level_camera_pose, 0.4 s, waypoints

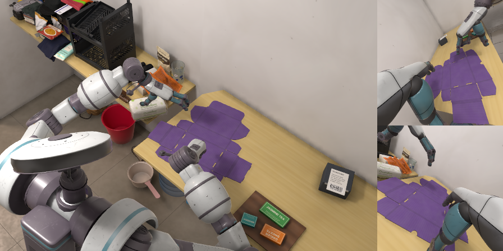R 74 1491 1034, 9 99 14, 50 -17 85, 85, tips 21 -14 152, 22 130 153, 8 54 93. L -68 1433 1278, 9 99 6, -99 8 15, 119, tips 21 45 130, 30 -160 130, 6 -160 131. Base. Camera 2486, 2 77 63, 100 -3 0
R519873508509599514550483585085t500500500i500500500m500500500 L483858569509599506401508515119t500500500i500500500m500500500 B500500500

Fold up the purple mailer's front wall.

R519873508509599514550483585086m501501500 L514869551508598519413497549119t500500499i500500501
